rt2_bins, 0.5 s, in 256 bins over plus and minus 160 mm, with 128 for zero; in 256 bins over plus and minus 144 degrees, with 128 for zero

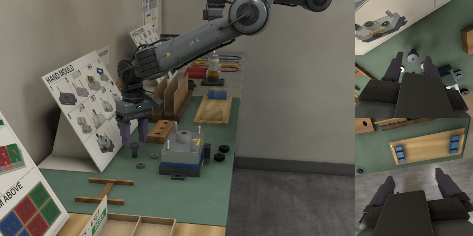R 250 -200 283, 0 0 -100, 0 -100 0, 94. L 451 245 56, 0 0 -100, -65 -76 0, 50. Base. Camera 148 1473 536, 13 -94 -31, -99 -14 1

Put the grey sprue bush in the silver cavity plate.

0 128 128 128 128 128 128 0 128 129 119 128 128 128 229 128 128 128
